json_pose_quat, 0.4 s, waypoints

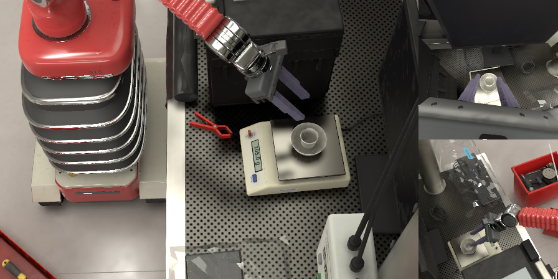R 460 651 248, 18 61 -77, 96 -28 0, 49. Camera 1271 473 1696, -45 -2 -89, 2 100 -4
{"arm": {"position": [0.460, 0.651, 0.248], "rotation": [0.204, -0.751, -0.566, -0.271], "gripper": 0.049}}

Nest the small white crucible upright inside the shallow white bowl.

{"done": true}
